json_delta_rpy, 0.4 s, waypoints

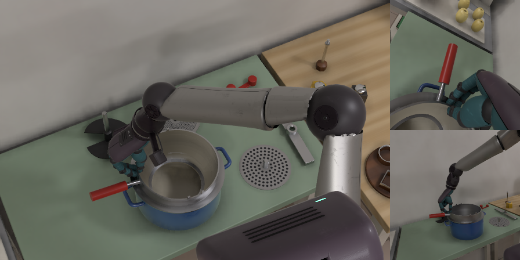R 464 328 131, 2 -22 -98, -1 98 -22, 0, tips 15 42 124, 23 53 125, 6 54 125, -11 43 56, -22 42 51. Camera -263 298 1364, 55 -8 -83, -12 -99 1

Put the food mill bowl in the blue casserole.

{"arm": {"position": {"x": 0.0, "y": 1.2, "z": -8.9}, "rotation": {"roll": -4.2, "pitch": -0.2, "yaw": 0.0}, "thumb": {"thumb_x": 4.8, "thumb_y": 41.0, "thumb_z": -25.5}, "index": {"index_x": -4.0, "index_y": -18.5, "index_z": -9.5}, "middle": {"middle_x": -2.0, "middle_y": -20.2, "middle_z": -13.1}, "ring": {"ring_x": 0.2, "ring_y": -0.5, "ring_z": 0.0}, "little": {"little_x": 0.4, "little_y": 0.0, "little_z": 0.0}}}
